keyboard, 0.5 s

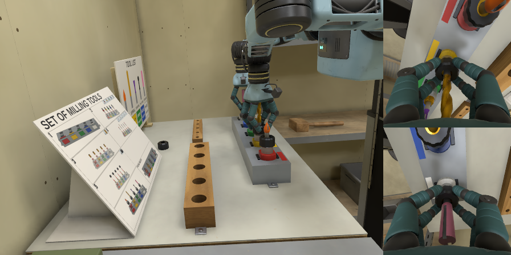R 194 259 1105, 0 100 0, -98 0 17, 15, tips 20 -15 128, 19 16 129, -19 16 130, -19 -17 130. L 186 258 805, 0 100 0, -92 0 -40, 18, tips 20 16 130, 19 -18 131, -19 -17 130, -19 16 130. Base. Camera 376, -3 29 96, 100 9 0

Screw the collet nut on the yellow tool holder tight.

R> s1 e60 x14 L> s1 e62 x15
